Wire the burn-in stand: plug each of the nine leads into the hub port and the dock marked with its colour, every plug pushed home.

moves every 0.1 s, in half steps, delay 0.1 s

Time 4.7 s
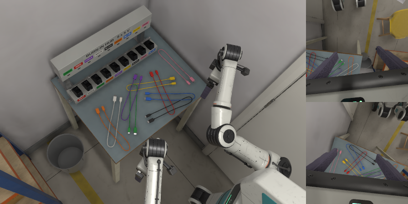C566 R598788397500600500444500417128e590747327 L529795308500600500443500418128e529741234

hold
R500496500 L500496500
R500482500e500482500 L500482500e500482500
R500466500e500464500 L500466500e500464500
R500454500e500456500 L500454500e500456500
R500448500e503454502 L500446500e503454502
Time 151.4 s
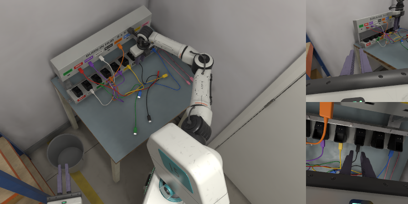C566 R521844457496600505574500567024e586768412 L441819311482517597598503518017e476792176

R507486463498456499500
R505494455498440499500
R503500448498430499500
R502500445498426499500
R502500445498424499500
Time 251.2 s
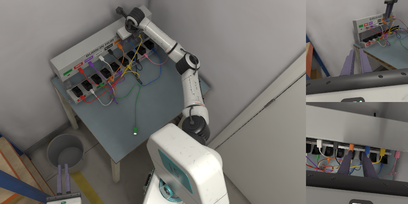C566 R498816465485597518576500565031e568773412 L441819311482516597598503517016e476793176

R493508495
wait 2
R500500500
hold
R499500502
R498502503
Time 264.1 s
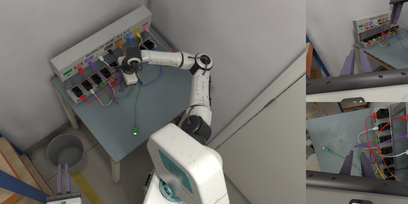C566 R499822400483598491450499587024e585769412 L441819311482516597598503517016e476793176

R550568413500420497500
R550572413500420497500
R549572414501420498500
R547572416501422498500
R543568425501432498500
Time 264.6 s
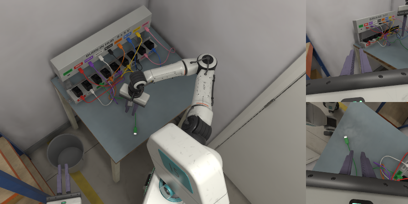C566 R513842376495599484404500529024e587771411 L441819311482516597598503517016e476793176

R532560444500450500500
R520546465500468500500
R509528484500484500500
R502514497
hold
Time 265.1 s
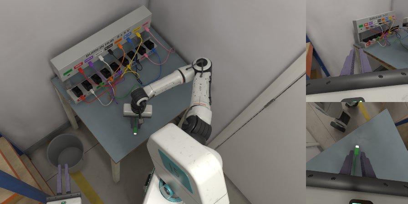C566 R518853368499599483400500501024e586776410 L441819311482517597598504517016e476793176

hold
hold
R500504500
R502510501
R502522501503502500500
R500534500
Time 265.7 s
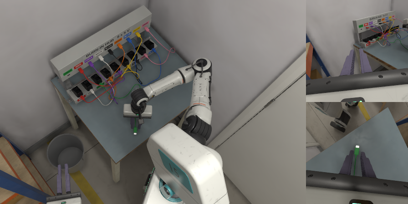C566 R518855368499599484400500502024e585777410 L441819311482516597598504517016e476793176

R500540500
R500540500
R500528500
R500514500
hold
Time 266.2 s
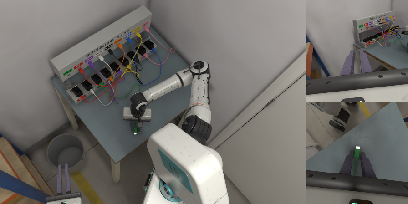C566 R518864368499599484400500502024e585781409 L441819311482517597598503517016e476793176

R500502500
R500500500500500500476
hold
hold
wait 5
R500496500
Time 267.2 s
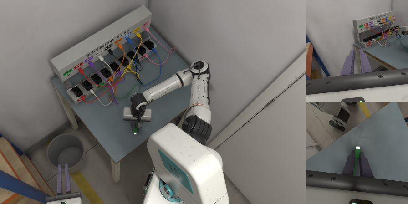C566 R518864368499599484400500502016e585781409 L441819311482516597598503517016e476793176

R500488500
R497476500500502500500
R493468503500506500500
R480470511500518500500
R464476519500534500500
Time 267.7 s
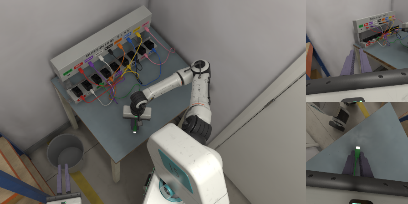C566 R516857369498599485400500509016e585779410 L441819311482516597598504517016e476793176

R444476531500552500500
R429470541500566500500
R420456544500574500500
R419442545500576500500
R419434545502578501500
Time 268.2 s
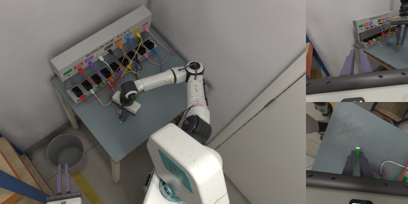C566 R497847379490599488424501565016e575784410 L441819311482517597598503517016e476793176

R419432545502578501500
R419432545502576501500
R419432545502576501500
R419434545502578501500
R420438544502578501500e416474490
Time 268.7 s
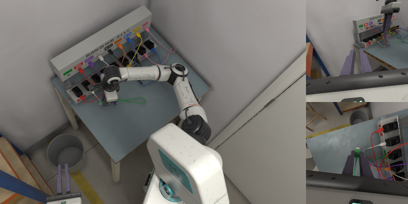C566 R475828392485599498487500599016e555786407 L441819311482517597598504517016e476793176

R420448544502576501500e418462488
R419458545502576501500e423456484
R419476545502576501500e422466474
R422490545500574503500e423476467
R429502541502566501500
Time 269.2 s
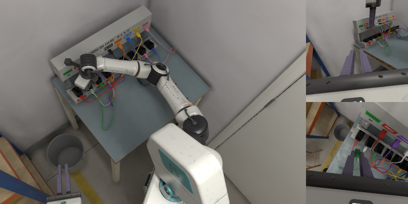C566 R453818404488599508556500583016e532777401 L441819311482517597598504517016e476793176

R441506539502552501500
R455514532503532502500
R468520528503514502500
R477522525502504501500
R482518522
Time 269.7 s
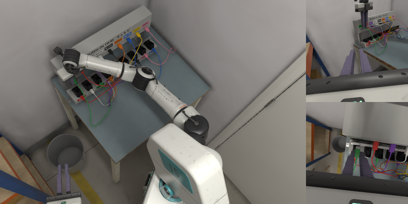C566 R441822412491599512576500564016e520773393 L441819311482517597598504517016e476793176

R488512514
R495508507
hold
hold
R500500500
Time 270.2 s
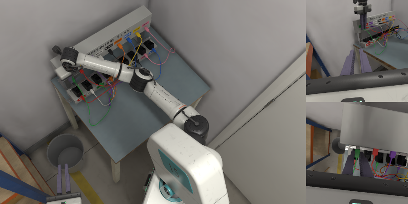C566 R440824415490599512576500565016e519772392 L441819311482516597598504517016e476793176

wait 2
R495500504
R493500507
R491500509
R490498510500500503500
R490498510502502504500
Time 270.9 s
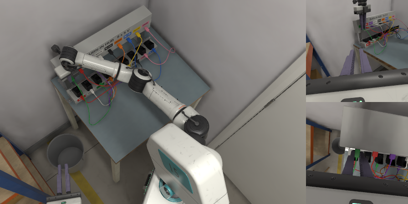C566 R438824416490599512576500565016e517771391 L441819311482516597598503517016e476793176

R488500514
R487498515503500502500
R484500518505500503500
R482500522
R483498520
